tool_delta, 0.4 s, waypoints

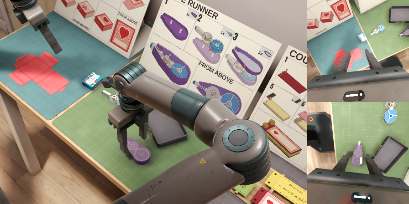R -41 954 671, 0 100 0, 73 0 68, 62. L -292 807 933, 23 96 13, 51 0 -86, 60. Base. Camera 999, 1 76 65, 100 -2 0

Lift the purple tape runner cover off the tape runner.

R501501522500500500500 L500500500 B500500500
